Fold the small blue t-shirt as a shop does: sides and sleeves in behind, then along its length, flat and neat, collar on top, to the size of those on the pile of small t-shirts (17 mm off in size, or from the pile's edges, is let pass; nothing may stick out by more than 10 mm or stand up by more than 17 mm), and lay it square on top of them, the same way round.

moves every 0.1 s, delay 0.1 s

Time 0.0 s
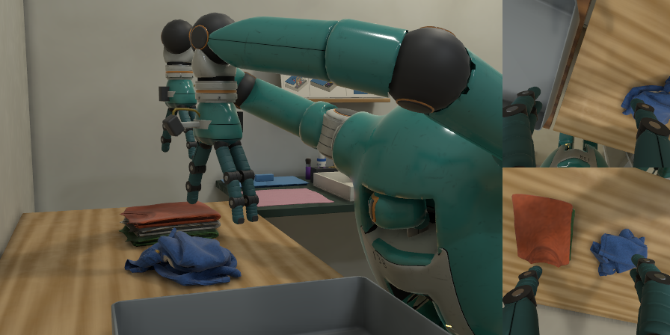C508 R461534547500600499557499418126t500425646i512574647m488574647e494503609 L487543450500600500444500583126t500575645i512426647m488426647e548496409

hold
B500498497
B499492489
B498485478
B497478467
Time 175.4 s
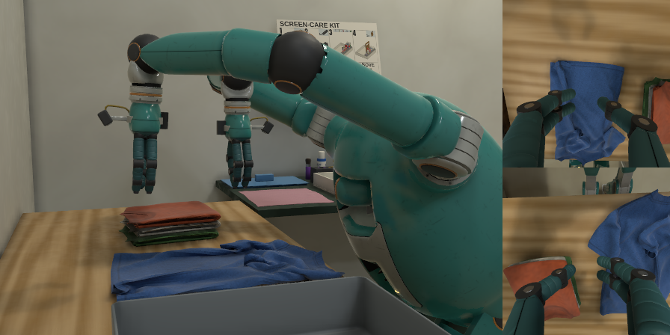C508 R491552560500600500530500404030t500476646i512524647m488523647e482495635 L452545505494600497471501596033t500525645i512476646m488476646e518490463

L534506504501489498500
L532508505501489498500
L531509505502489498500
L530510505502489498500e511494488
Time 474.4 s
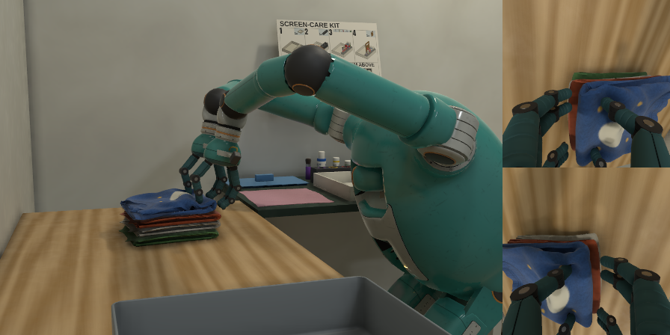C508 R466567602480597486590524536043t500469645i512530647m488530647e500505681 L477568576476597495411476462044t500531645i512470647m488470646e527493516

R502500501t500497500m500503500 L502500501i500497500
Lm500498500
R501500500
hold
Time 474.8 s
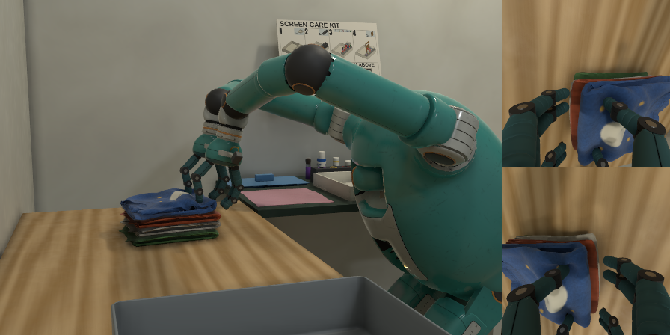C508 R467567603480597486590524536049t500466645i512533647m488533647e500505682 L477567576476597495411476462049t500534645i512468647m488467646e527493516

hold
R500491500t500504500i500496500m500496500 L500491500t500496500i500504500m500504500
R500482500t500505500i500490500m500495500 L500483500t500495500i500505500m500510500
R500478500t500505500i500495500m500495500 L500479500t500495500i500505500m500505500
R500480500t500505500i500495500m500495500 L500480500t500495500i500505500m500505500
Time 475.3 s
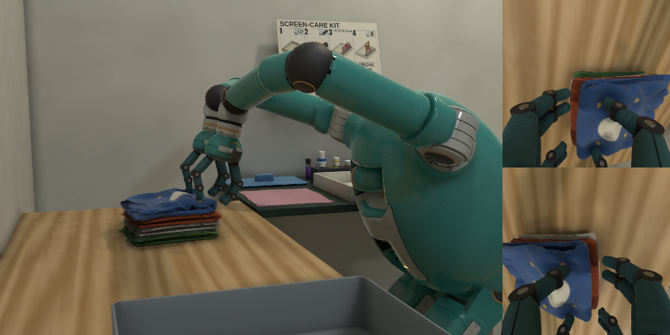C508 R467563603480597486590524536041t500470645i512527647m488529647e501503682 L477563576476597495411476462041t500530645i512471647m488473646e528490515

R498482499498499504500t500505500i500497500m500495500 L498481499499501504500t500495500i500505500m500503500
R495483498496498508500t500502500m500498500 L497483499498502508500t500498500i500501500m500502500
R492484496495498510500t500507498i500493499m500494499 L494484498497502511500t500493498i500505499m500506499
R489486494495498510500t500503500i500498500m500498500 L491485497496502511500t500497500i500502500m500502500
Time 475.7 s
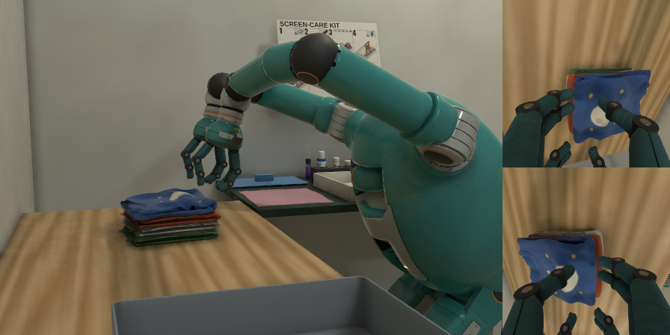C508 R465555602473595482587532537032t500475645i512524646m488525647e503501684 L476555576468595494412468464033t500525645i512475647m488476646e531486515

R488489492494498510500t500507499i500495499m500494499e504496503 L489488496497502511500t500493498i500506499m500505499
R487491492494497510500t500498501i500502500m500501500 L488492496497503511500t500502501i500500501m500498500
R488495491494496510500 L487495497497504511500m500498501
R488498490494495510500i500503501 L486497499497505511500
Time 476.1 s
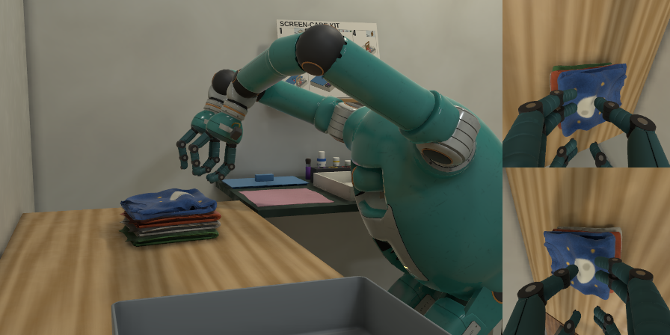C508 R459550598460588473580547537025t500479645i512521646m488521646e504501686 L471550574453588491417453469026t500521645i512479646m488479646e532483515

R487499488494494510500 L483499500497506511500i500499500
R486499487494494510500 L481499500497506511500e500499503
R487499487493494510500 L481500501497506512500
R488500488493494510500 L482500502497506512500
